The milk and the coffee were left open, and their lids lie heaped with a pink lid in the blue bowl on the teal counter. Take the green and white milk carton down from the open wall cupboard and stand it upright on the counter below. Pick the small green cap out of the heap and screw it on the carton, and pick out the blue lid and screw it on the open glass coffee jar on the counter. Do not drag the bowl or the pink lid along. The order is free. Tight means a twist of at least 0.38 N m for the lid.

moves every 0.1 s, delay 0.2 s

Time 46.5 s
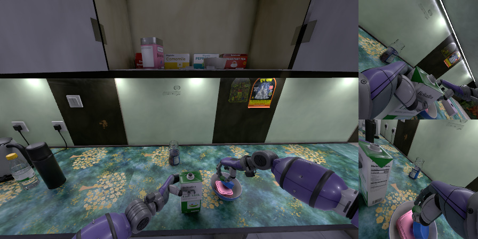C523 R555626356483599500446491583020t515531623i524565625m506566625r490543555e606571270 L513617340599514510510500401054t515488625i521420626m504419626r487419621e418603257

R493488497501491499500
R487476495503483498500
R483467493504475497500
R478456491505468496500
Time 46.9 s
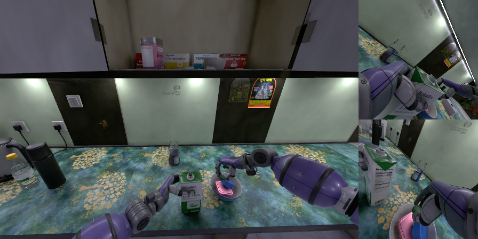C523 R553623355484599499439491579020t515531623i524565625m506566625r490543555e606570270 L513617340599514510510500401054t515488625i521420626m504419626r487419621e418603257

R475452489505464495500
R473450488506462495500e485481524
R473453489506461496500e480481527
R473461489504461497500e475483528
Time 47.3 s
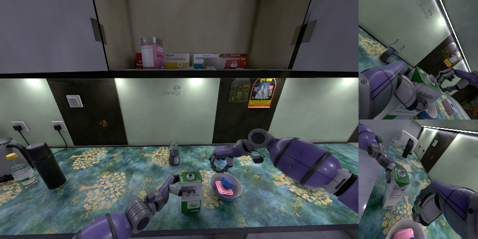C523 R544605351491600501410491543020t515531623i524565625m506566625r490543555e604566275 L513617340599514510510500401054t515488625i521420626m504419626r487419621e418603257

R473468490503460497500
R474476491503461498500
R474482491503461499500t500514496i499492498m500491496
R475491492502462499500
